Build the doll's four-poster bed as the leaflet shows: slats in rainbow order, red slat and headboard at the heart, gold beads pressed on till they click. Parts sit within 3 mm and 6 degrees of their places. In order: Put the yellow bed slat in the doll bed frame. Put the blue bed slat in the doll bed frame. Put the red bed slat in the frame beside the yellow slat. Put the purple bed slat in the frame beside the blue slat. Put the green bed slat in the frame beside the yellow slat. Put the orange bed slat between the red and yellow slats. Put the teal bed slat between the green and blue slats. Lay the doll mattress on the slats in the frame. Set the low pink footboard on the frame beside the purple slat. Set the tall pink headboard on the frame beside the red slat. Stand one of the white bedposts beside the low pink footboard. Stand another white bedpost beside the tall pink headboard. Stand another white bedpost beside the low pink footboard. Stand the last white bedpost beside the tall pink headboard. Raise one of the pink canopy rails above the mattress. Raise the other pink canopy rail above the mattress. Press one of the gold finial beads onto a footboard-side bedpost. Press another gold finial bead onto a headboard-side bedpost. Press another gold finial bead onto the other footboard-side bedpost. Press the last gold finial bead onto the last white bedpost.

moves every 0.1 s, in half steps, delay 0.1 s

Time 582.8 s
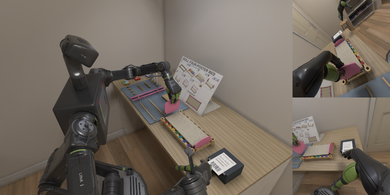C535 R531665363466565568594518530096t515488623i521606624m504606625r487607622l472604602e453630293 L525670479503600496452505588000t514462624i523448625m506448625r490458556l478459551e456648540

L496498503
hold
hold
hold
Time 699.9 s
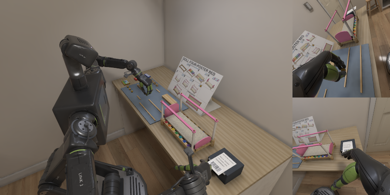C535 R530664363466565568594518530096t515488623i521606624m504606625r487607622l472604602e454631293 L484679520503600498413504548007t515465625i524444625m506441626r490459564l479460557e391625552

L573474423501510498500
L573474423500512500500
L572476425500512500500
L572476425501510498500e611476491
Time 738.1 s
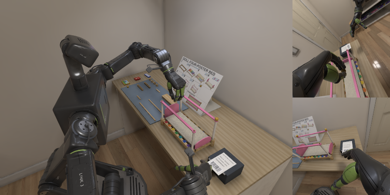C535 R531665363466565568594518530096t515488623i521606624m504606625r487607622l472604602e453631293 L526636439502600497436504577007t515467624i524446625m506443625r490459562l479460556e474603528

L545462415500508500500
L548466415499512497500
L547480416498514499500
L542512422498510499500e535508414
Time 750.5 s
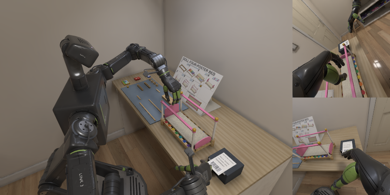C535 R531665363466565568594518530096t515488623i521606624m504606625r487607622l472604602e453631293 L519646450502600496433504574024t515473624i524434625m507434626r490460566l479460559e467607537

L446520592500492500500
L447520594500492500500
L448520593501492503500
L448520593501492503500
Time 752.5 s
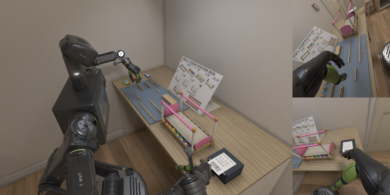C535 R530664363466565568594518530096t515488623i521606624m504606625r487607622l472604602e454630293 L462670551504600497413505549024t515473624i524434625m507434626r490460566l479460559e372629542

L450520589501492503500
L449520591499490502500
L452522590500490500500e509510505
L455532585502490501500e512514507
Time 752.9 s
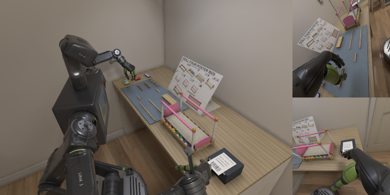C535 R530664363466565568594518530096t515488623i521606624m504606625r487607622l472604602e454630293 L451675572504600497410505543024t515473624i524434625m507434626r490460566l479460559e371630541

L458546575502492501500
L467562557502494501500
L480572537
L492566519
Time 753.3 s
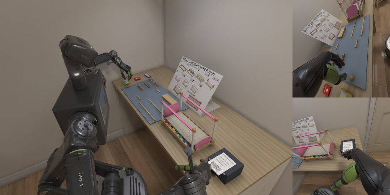C535 R530664363466565568594518530096t515488623i521606624m504606625r487607622l472604602e454631293 L442685588505600497407505537024t515473624i524434625m507434626r490460566l479460559e375633543

L499550506
L500526500
L501506498
hold
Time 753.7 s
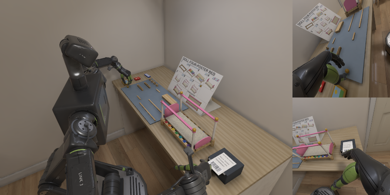C535 R530664363466565568594518530096t515488623i521606624m504606625r487607622l472604602e454631293 L441697591504600498407505537024t515473624i524434625m507434626r490460566l479460559e377636544

hold
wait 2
L501498498
L504498497
L504498497
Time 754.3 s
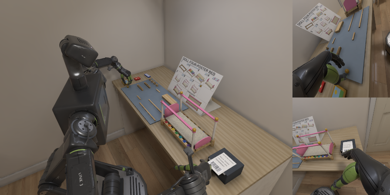C535 R530664363466565568594518530096t515488623i521606624m504606625r487607622l472604602e454631293 L441697591504600498407505537024t515473624i524434625m507434626r490460566l479460559e377636544

hold
hold
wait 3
L502512496
L503522495
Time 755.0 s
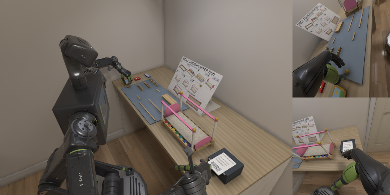C535 R530664363466565568594518530096t515488623i521606624m504606625r487607622l472604602e454631293 L441697590504600498407505537024t515473624i524434625m507434626r490460566l479460559e377636544

L502520496
L499516497500502500500
L501512498
L503510499
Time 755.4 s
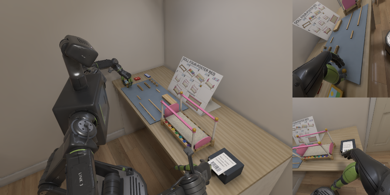C535 R530664363466565568594518530096t515488623i521606624m504606625r487607622l472604602e454631293 L441702590504600498407505537024t515473624i524434625m507434626r490460566l479460559e378637544

hold
hold
hold
Lt500495500i500505500m500506500
hold
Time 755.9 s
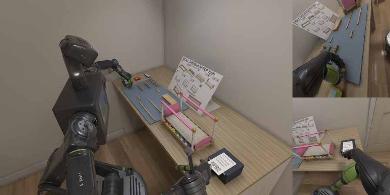C535 R530664363466565568594518530096t515488623i521606624m504606625r487607622l472604602e454631293 L441703590504600498407505537023t515473624i524434625m507434626r490460566l479460559e378638544

Li500505500m500506500
Lt500496500i500506500m500506500
Lt499496500i500505500m500506500
Lt499496500i500506500m500506500
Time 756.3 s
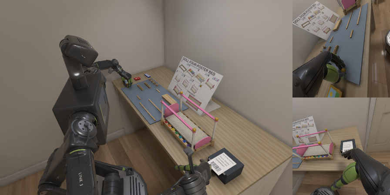C535 R530664363466565568594518530096t515488623i521606624m504606625r487607622l472604602e454631293 L441703590504600498407505537011t516467624i524441626m507442626r490460566l479460559e378638544

Lt500501500i500506500m499501499
Li500506500
Lt500495499i499501499m499505498
L500500500m500504499r500500498l500500499
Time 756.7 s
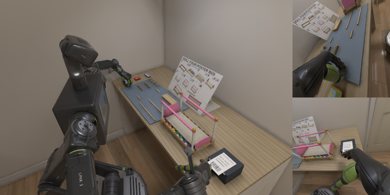C535 R530664363466565568594518530096t515488623i521606624m504606625r487607622l472604602e454631293 L441703590504600498407505537008t515468625i524447626m506443626r490460566l479460559e378638544

Lm500504499l500500498
Lr500500498
Lr500499498
hold
L501500498
L501488498
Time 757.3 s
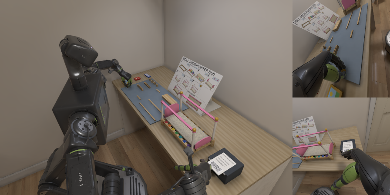C535 R530664363466565568594518530096t515488623i521606624m504606625r487607622l472604602e454631293 L441703590504600498407505537007t515467625i523446625m506444626r490459563l478460557e378638544

L502464496
L514452478500502500500
L531456446500508500500
L544462422500512500500
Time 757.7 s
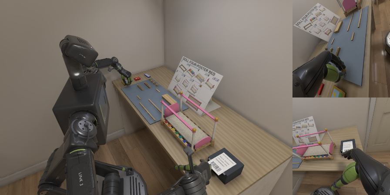C535 R530664363466565568594518530096t515488623i521606624m504606625r487607622l472604602e454631293 L442697588504600498408505538006t515467625i523446625m506444626r490459563l478460557e376636544

L551462414500512500500
L553462413500512500500
L553464413498512499500
L552464412498514499500e504492505
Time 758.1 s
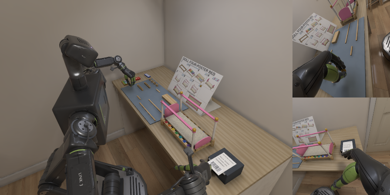C535 R530664363466565568594518530096t515488623i521606624m504606625r487607622l472604602e454631293 L452689570504600498411504546006t515467625i523446625m506444626r490459563l478460557e372632542

L552464412498514499500e510494507
L552462412500514500500e517494511
L553462410500512500500
L554464411498512499500
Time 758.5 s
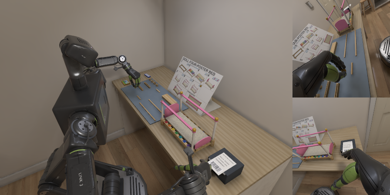C535 R530664363466565568594518530096t515488623i521606624m504606625r487607622l472604602e454631293 L463681550503600498417504555006t515467625i523446625m506444626r490459563l478460557e374631543

L552464412498514499500
L552462412500514500500
L552464412500512500500
L552464412498512499500e563490527
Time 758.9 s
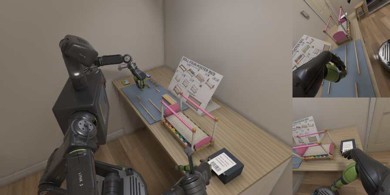C535 R530664363466565568594518530096t515488623i521606624m504606625r487607622l472604602e454631293 L475673531503600498423503563006t515467625i523446625m506444626r490459563l478460557e383627549

L552462412498514499500e574490526
L552462412498514499500e584484525
L552464412500512500500
L550464411500512500500
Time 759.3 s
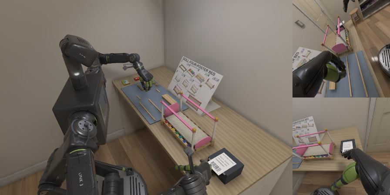C535 R530664363466565568594518530096t515488623i521606624m504606625r487607622l472604602e454631293 L486665511502600497430504571006t515467625i523446625m506444626r490459563l478460557e400624554

L550462411498514499500
L550462411498514499500
L550462411498512499500
L548464415500512500500e602464482
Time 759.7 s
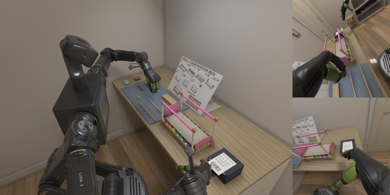C535 R531664363466565568594518530096t515488623i521606624m504606625r487607622l472604602e454631293 L497657491501600497437503578006t515467625i523446625m506444626r490459563l478460557e423618556

L546466418500512500500e597464475
L540476430498510499500e580472473
L526494451498508499500
L512502473
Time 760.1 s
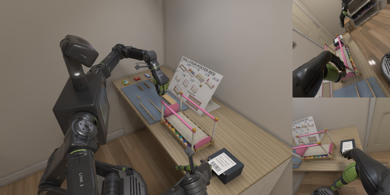C535 R531665363466565568594518530096t515488623i521606624m504606625r487607622l472604602e454631293 L507651474500600497444503583006t515466625i523446625m506444626r490459563l478460557e444611550

L502502492
hold
hold
hold
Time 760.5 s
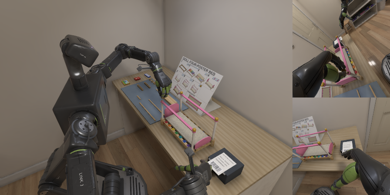C535 R531665363466565568594518530096t515488623i521606624m504606625r487607622l472604602e453630293 L509651470501600496446503584006t515466625i523446625m506444626r490459563l478460557e448610549

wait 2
L496498503
hold
Lt498496499m500505498l501500499
hold
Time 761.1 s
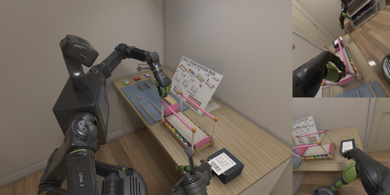C535 R531665363466565568594518530096t515488623i521606624m504606625r487607622l472604602e454631293 L509651470501600496446504584006t515466625i523446625m506444626r490459563l478460557e448610549

hold
hold
Lt500496499m500504498
hold
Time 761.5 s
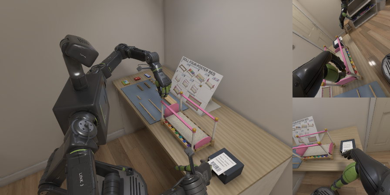C535 R531665363466565568594518530096t515488623i521606624m504606625r487607622l472604602e454631293 L509651470501600496446504584007t515467625i523446625m506444626r490459562l479460556e448610549

hold
L493502501501500498500
L491508500
L494510499
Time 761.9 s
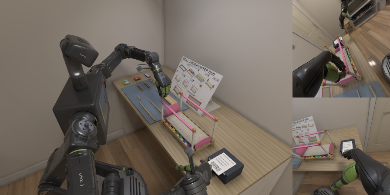C535 R531665363466565568594518530096t515488623i521606624m504606625r487607622l472604602e454631293 L509652470501600497446504584007t515467625i523446625m507444626r490459562l479460556e448610549

L497508501
hold
hold
hold
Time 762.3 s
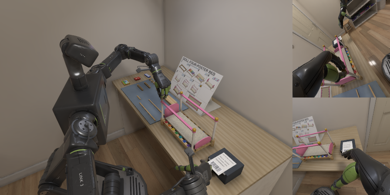C535 R531665363466565568594518530096t515488623i521606624m504606625r487607622l472604602e454631293 L509654470501600497446504584007t515467625i523446625m507444626r490459562l479460556e447611549

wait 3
L497502501498500499500
L497504501
L497506501
L497506501
L497506501
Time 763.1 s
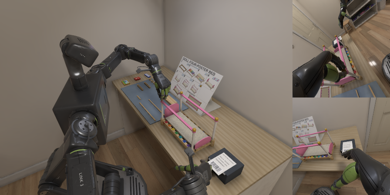C535 R531665363466565568594518530096t515488623i521606624m504606625r487607622l472604602e454630293 L508655470502600496446504584007t515467625i523446625m507444626r490459562l479460556e447612549

L500506500
Lt501495498
L497500501
hold
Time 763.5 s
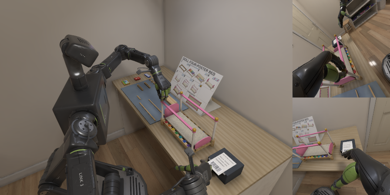C535 R531665363466565568594518530096t515488623i521606624m504606625r487607622l472604602e454631293 L509656470502600496446504584007t515467625i523446625m507444626r490459562l479460556e447612549

hold
L497502501t499494499i500502500m499505498
L497506501t500490498i500504499m499507497r500500498l500500499
L497510501t500489497r500500497l500500498
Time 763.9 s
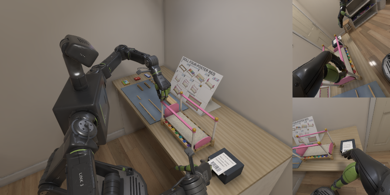C535 R531665363466565568594518530096t515488623i521606624m504606625r487607622l472604602e454630293 L508657470502600496446504584006t516467624i523446625m507444626r490459562l479460556e447612550

L496512503t500492497i500502499m500506497
L495516504r500499498l500499498
L497520505t499492498l500499499
L497524505r500499500
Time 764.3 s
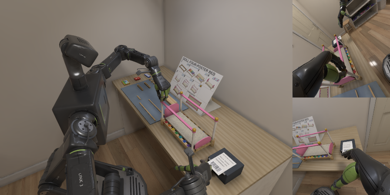C535 R530664363466565568594518530096t515488623i521606624m504606625r487607622l472604602e454630293 L508657470503600496446505584005t516466624i524447625m506444625r490459560l479460554e447613550

L497524505r500500501l500500501
Lm500505499
hold
L498516504501502503500
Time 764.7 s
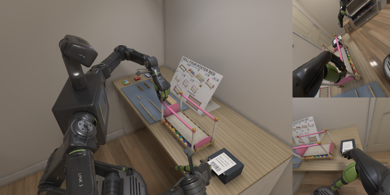C535 R530664363466565568594518530096t515488623i521606624m504606625r487607622l472604602e454630293 L508658470503600495446506584006t516467624i524447625m506444625r490458560l478459554e446613550

L499510502
L500502500
L500496500
L500492500
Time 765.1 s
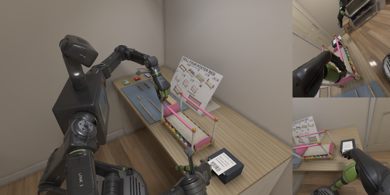C535 R531665363466565568594518530096t515488623i521606624m504606625r487607622l472604602e454631293 L508657470502600496446505584006t516466625i524447625m507444626r490458560l478459555e447613550

L499488502m499506497
L497488501t500492498i499502499
L497494501m499507497
Lm500506497r500500499l501500499
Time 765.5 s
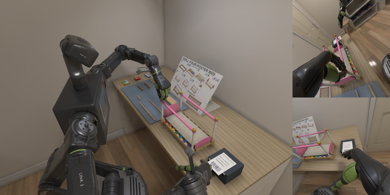C535 R531665363466565568594518530096t515488623i521606624m504606625r487607622l472604602e454631293 L509656470502600496446505584005t516466625i524447625m506444626r490458560l478459555e447612550

hold
hold
hold
hold
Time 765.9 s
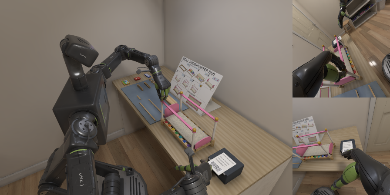C535 R531665363466565568594518530096t515488623i521606624m504606625r487607622l472604602e454630293 L509656470502600496446505584005t516466625i523447625m507444626r490459559l479459554e447612550

hold
L500502500
L500506500t500494498i500501500m499505498
Lt500498499m500502499
L497500501t500501500i500499500m500499500
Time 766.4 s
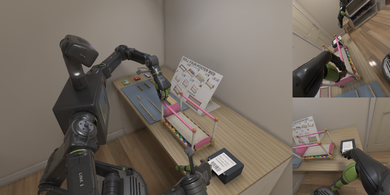C535 R531665363466565568594518530096t515488623i521606624m504606625r487607622l472604602e454630293 L509656470502600496446505584005t516466625i523447625m507444626r490459559l479460554e447613549

Lt500503500i500497500m500496500
Lt500505500i500494500m500494500
Lt500509500i500488500m500488499r500500502l500500502
Lt499505500i500490500m500492499r500502503
